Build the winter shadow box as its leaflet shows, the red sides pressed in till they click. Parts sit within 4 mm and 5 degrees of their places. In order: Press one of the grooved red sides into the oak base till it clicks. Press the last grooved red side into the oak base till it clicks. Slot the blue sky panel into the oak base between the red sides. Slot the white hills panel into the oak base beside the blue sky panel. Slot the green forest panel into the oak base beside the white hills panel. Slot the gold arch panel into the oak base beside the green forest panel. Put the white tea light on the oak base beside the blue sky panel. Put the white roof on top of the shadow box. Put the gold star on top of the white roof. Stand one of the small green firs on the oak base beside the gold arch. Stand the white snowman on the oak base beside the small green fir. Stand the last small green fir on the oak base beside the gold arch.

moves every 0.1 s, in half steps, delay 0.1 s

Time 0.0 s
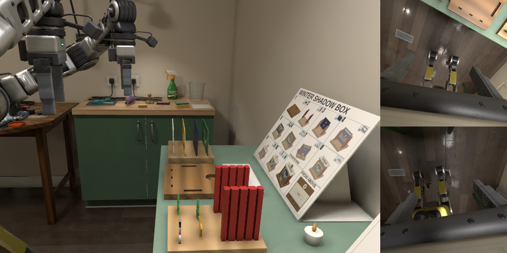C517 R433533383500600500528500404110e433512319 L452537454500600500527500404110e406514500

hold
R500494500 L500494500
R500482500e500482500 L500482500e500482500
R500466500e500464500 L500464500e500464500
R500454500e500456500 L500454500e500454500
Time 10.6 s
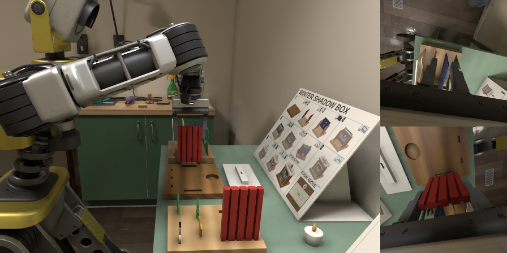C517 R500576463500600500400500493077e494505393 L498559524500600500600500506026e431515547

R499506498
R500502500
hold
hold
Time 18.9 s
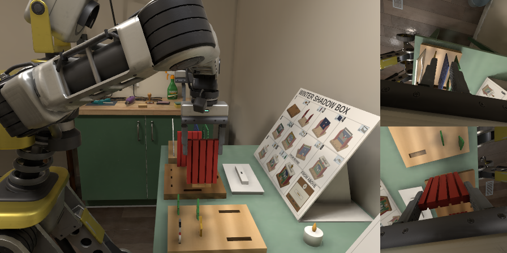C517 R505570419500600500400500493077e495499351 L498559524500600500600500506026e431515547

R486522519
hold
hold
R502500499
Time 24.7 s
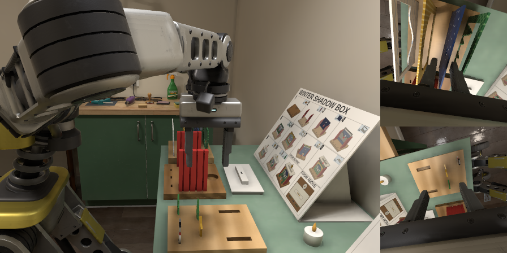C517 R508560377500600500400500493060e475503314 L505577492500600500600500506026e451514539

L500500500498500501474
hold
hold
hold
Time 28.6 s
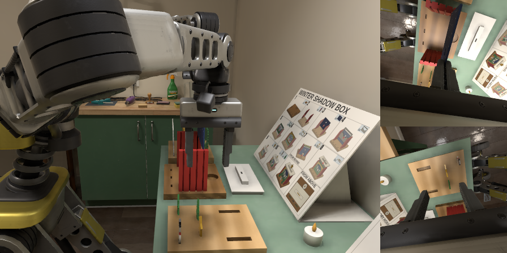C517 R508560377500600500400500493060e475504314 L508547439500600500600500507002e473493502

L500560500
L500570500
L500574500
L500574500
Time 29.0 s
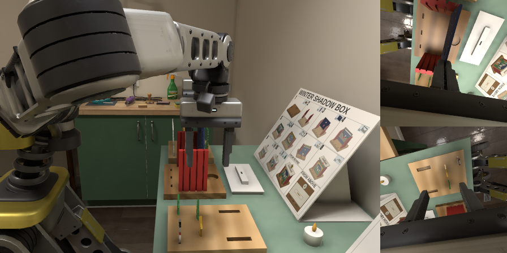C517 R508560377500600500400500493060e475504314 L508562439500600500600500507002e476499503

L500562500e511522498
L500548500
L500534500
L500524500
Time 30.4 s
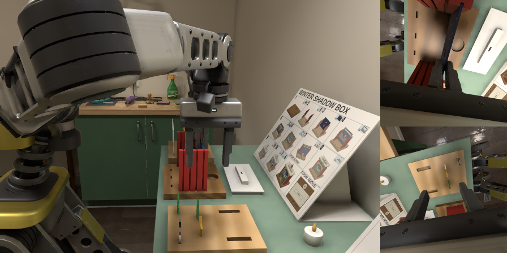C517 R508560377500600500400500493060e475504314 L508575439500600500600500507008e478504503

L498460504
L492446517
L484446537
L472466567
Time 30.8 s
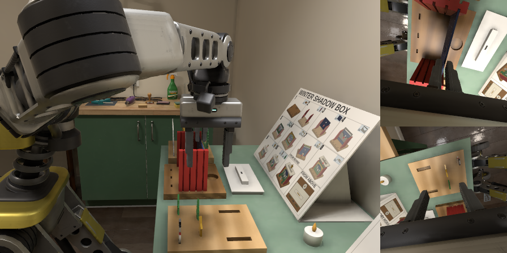C517 R508560377500600500400500493060e475504314 L506566441500600499600500507008e474500507

L463490589501500502518
L462506598e443504584
L460514599e436512584
L459516597e431520580
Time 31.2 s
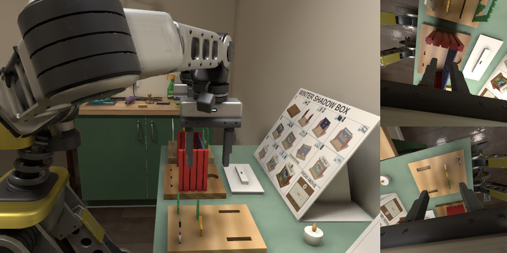C517 R508560377500600500400500493060e475504313 L498564460500600500600500507026e462501526

L459518597e426526576
L461518596e421532569
L461518593e417536563
L471514575e432528543
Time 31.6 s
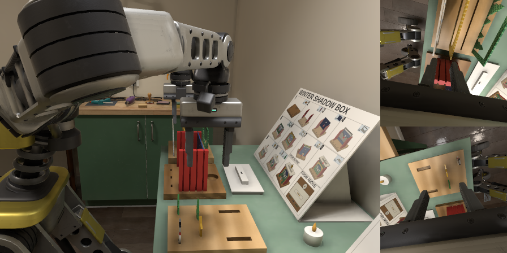C517 R508560377500600500400500493060e475504313 L489568482500600499600500507026e444508541

L479510552
L489504527
R500500500
hold
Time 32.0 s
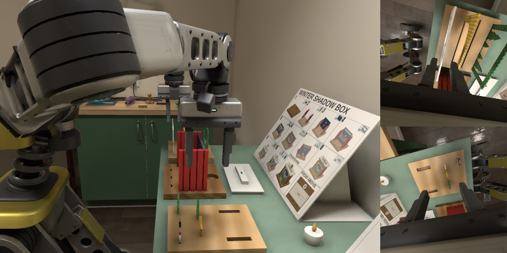C517 R508560377500600500400500493060e475503313 L485569491500600500600500507026e437511545

hold
hold
L500516500
L500532500
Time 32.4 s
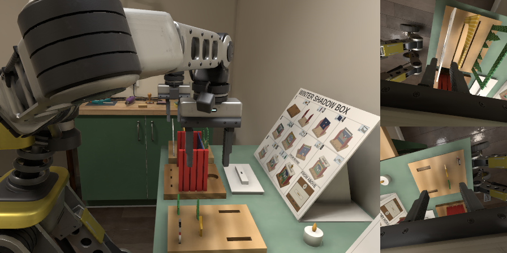C517 R508560377500600500400500493060e475503314 L485570491500600500600500507026e437511545

L500538500
L500532500
L500520500
hold
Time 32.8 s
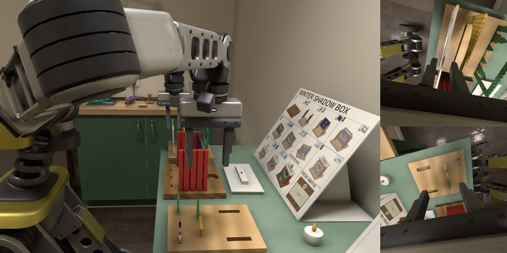C517 R508560377500600500400500493060e475503314 L485577491500600500600500507026e438514545

hold
L500500500500500500474
hold
hold
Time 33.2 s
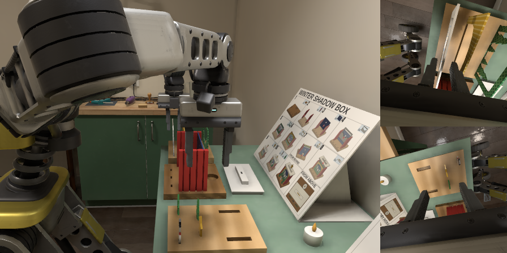C517 R508560377500600500400500493060e475503314 L485577491500600500600500507006e438514545

hold
hold
hold
L500480500
L499458498
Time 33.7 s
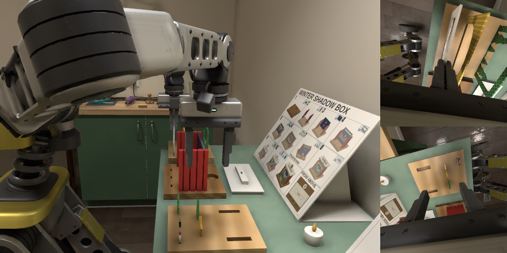C517 R508560377500600500400500493060e475503314 L485576491500600500600500507002e438513545

L499438498
L500424500
L502408496e498462489
L504398488e506456484
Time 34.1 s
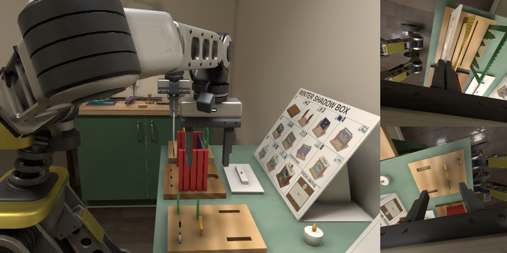C517 R508560377500600500400500493060e475504314 L485559491500600500600500507002e437508544

L509402470e521450474
L517414450e537444461
L525434426
L529456411
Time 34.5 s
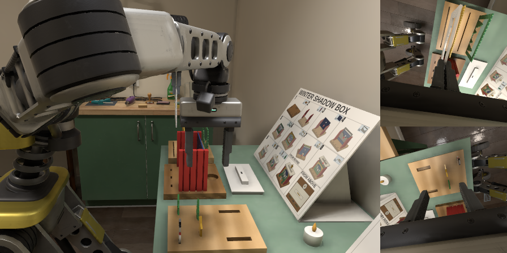C517 R508560377500600500400500493060e475504314 L489540480500600500600500507002e445496536

L531478402
L533492398e561464426
L535498397e558468421
L535498397
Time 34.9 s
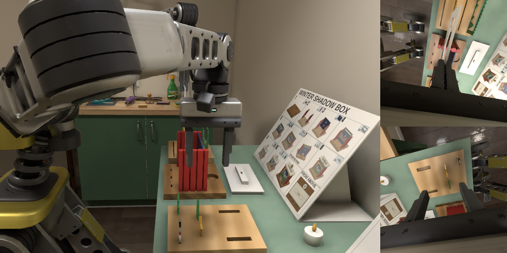C517 R508559377500600500400500493060e475503314 L496537458499600500600501507002e459488519

L532504400
L530512408
L522526440
L510534472
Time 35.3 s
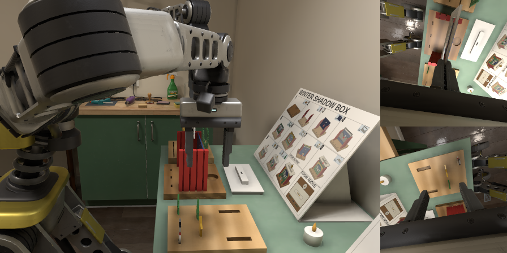C517 R508560377500600500400500493060e475503314 L503540439499600500600501507002e469487503

L503524493
L500510500
hold
L501500502
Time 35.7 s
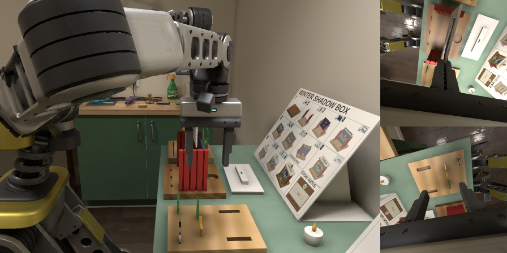C517 R508560377500600500400500493060e475503314 L503543438500600500600500507002e470488503

hold
hold
L500504500
L500508500
L500512500
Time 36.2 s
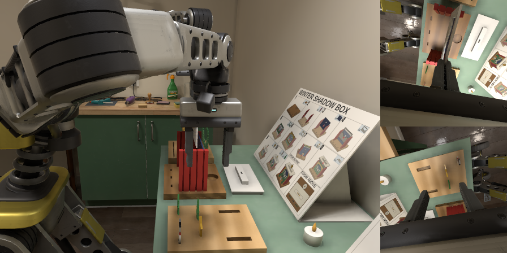C517 R508560377500600500400500493060e475503314 L503544438500600500600500507002e470488503

L500510500
L500506500
hold
hold
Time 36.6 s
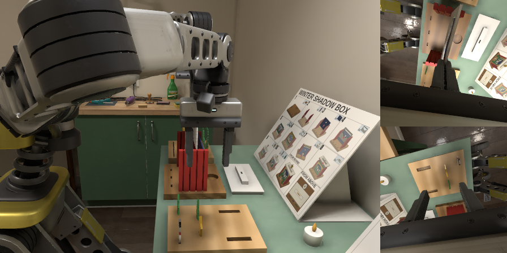C517 R508560377500600500400500493060e475503314 L503545438500600500600500507002e471489503

hold
L500520500e500500500
L500542500
L500560500
L500570500
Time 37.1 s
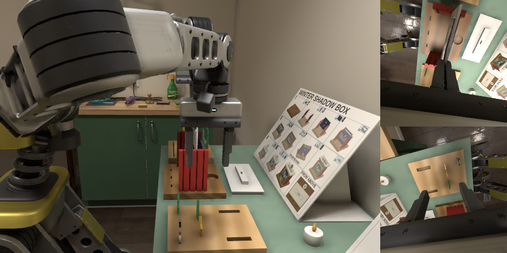C517 R508560377500600500400500493060e475503314 L503551438500600500600500507002e472491503

L500574500
L500574500
L500562500
L500548500
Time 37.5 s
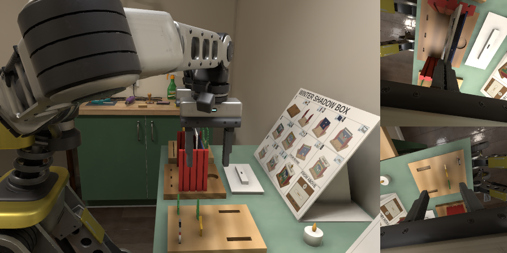C517 R508560377500600500400500493060e475503314 L503568438500600500600500507002e476498503

L500534500
L500524500
hold
hold
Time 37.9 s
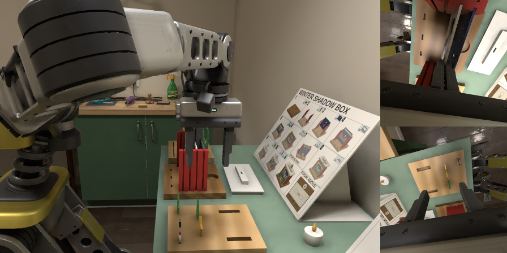C517 R508560377500600500400500493060e475503314 L503574438500600500600500507002e477500503

hold
L500502500500500500515
L500502500500500500507
hold
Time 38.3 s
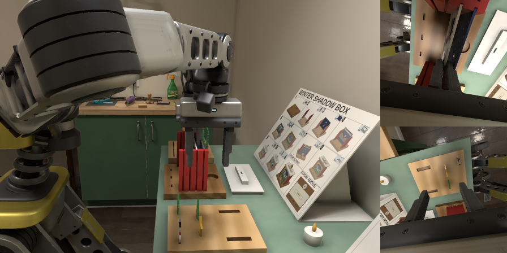C517 R508560377500600500400500493060e475503314 L503575438500600500600500507017e477501503

hold
hold
hold
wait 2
L498480501
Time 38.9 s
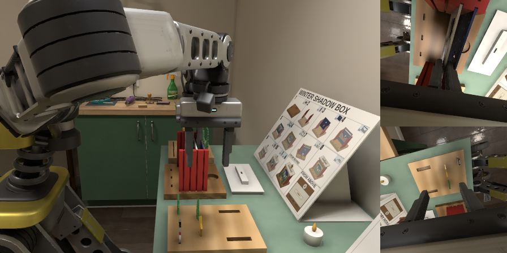C517 R508560377500600500400500493060e475503314 L503575438500600500600500507008e477501503

L501462504e488478503
L507458524
L512464550
L517476575
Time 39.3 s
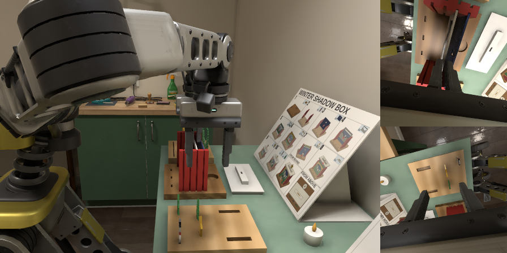C517 R508560377500600500400500493060e475504314 L504567442500600500600500507008e473497508

L521490592500500500518
L523498600
L524500601e462512559
L524502601e462512552
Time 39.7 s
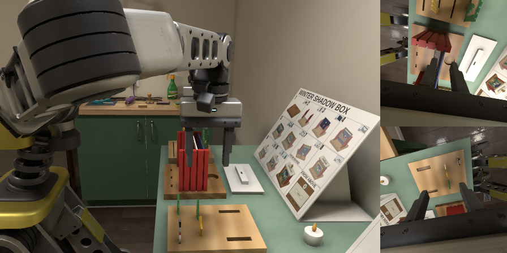C517 R508560377500600500400500493060e475503313 L508565463500600500600500507026e465500522

L523502600e465516548
L523506600e466518542
L522510594
L516516571
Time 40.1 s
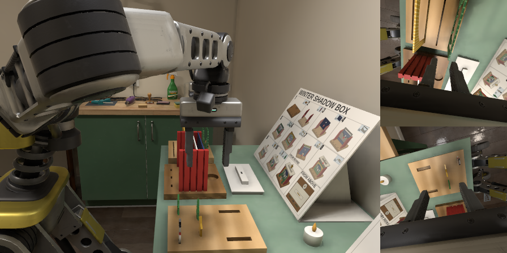C517 R508560377500600500400500493060e475504313 L513566485500600499600500507026e457504531

L511520545
L504514521
L502504506
hold
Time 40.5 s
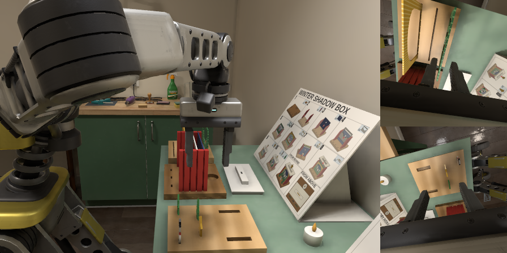C517 R508560377500600500400500493060e475504314 L515569493500600500600500507026e456506533

hold
L502516499
L502532499
L500538500
L500534500
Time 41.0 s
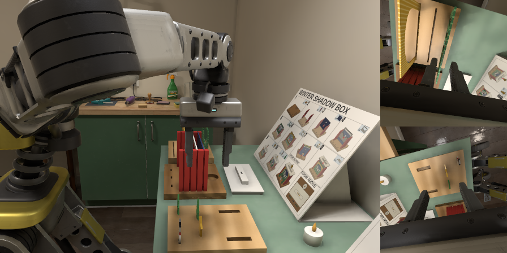C517 R508560377500600500400500493060e475504314 L515574493500600500600500507026e457508533

L500520500
hold
hold
L500500500500500500474
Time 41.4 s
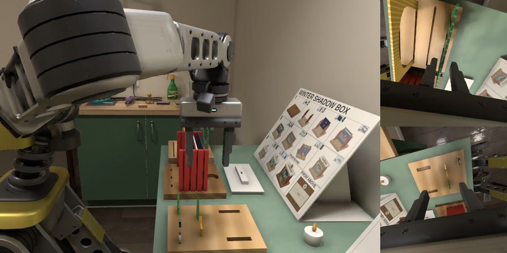C517 R508560377500600500400500493060e475504314 L515577493500600500600500507026e457509533

hold
hold
hold
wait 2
L499480498
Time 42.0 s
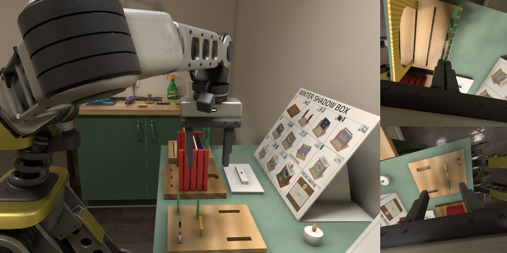C517 R508560377500600500400500493060e475504314 L515577493500600500600500507002e457509533

L499456498
L500434500
L500422500e491466494
L499406496e492458488
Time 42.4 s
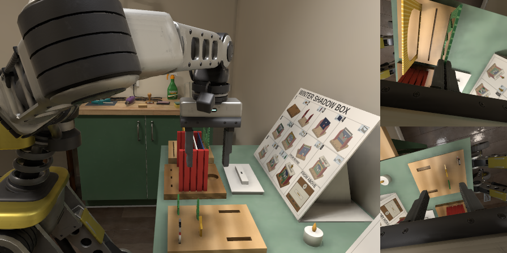C517 R508559377500600500400500493060e475503314 L515564493500600500600500507002e455504533

L496398486e494458484
L489402466e499458477
L483414446
L476436425
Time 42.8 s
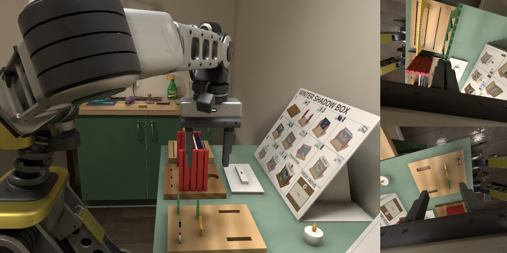C517 R508560377500600500400500493060e475504314 L513543486500600500600500507002e455495528

L469458407
L468480399
L467492397e521470452
L466498395e522470447
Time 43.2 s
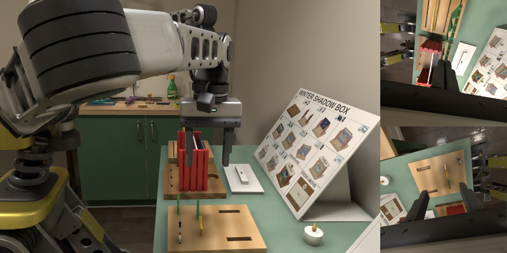C517 R508560377500600500400500493060e475504314 L507537464500600500600500507002e460488518

L466500395e523474441
L469504396
L471512406
L479524437
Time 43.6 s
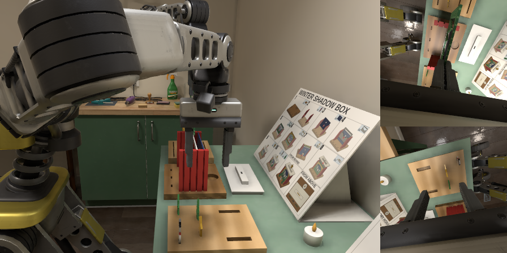C517 R508560377500600500400500493060e475504314 L500538442500600501600500507002e465483505

L490534471
L499524491
L502510499
L500502500
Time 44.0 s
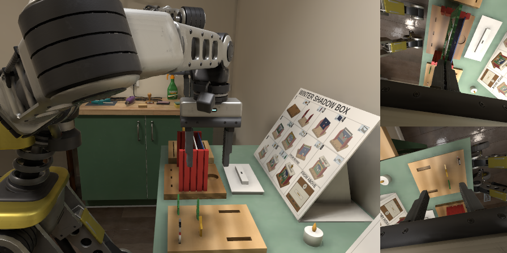C517 R508560377500600500400500493060e475504314 L499543438500600500600500507002e467485503

hold
hold
L501504502
L501508502
L500512500500498500500
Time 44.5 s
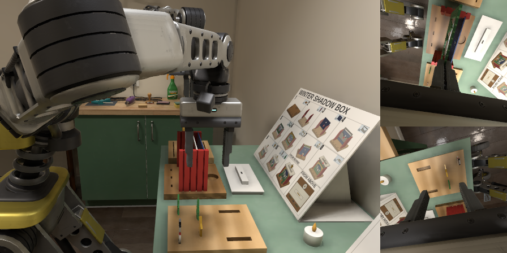C517 R508560377500600500400500493060e475504314 L499544438500600500600500507002e467485503

L500510500
hold
hold
L500500500
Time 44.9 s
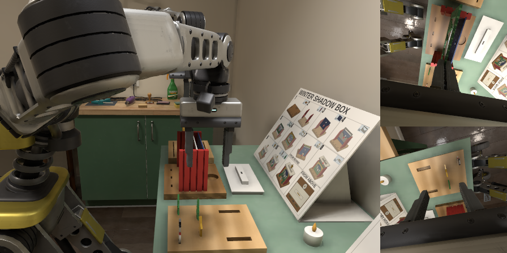C517 R508560377500600500400500493060e475504314 L499545438500600500600500507002e468485503

hold
L500504500
L500520500
L500540500
L500558500e512514499
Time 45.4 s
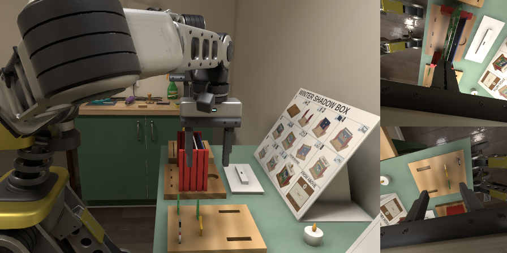C517 R508560377500600500400500493060e475504314 L499550438500600500600500507002e469487503

L500570500
L500576500
L500574500
L500562500
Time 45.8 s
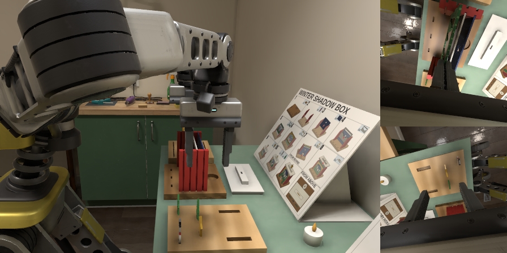C517 R508560377500600500400500493060e475503314 L499566438500600500600500507002e473492503

L500548500
L500534500
L500524500
hold
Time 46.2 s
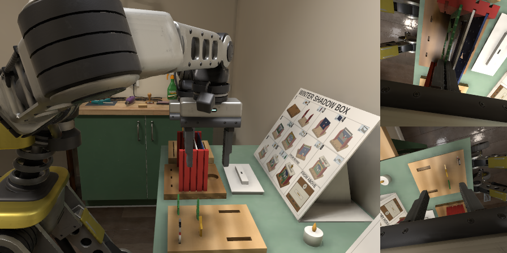C517 R508560377500600500400500493060e475503314 L499574438500600500600500507002e475496502

L500502500
L500502500
hold
L500502500500500500515
L500502500500500500507
hold
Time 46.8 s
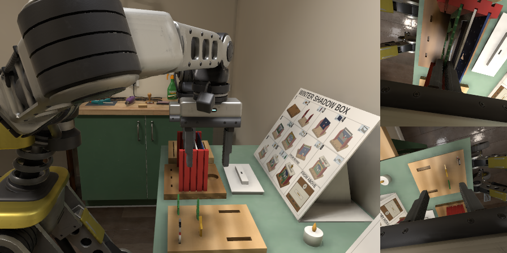C517 R508560377500600500400500493060e475503314 L498574438500600500600500507017e475496502

hold
hold
hold
hold
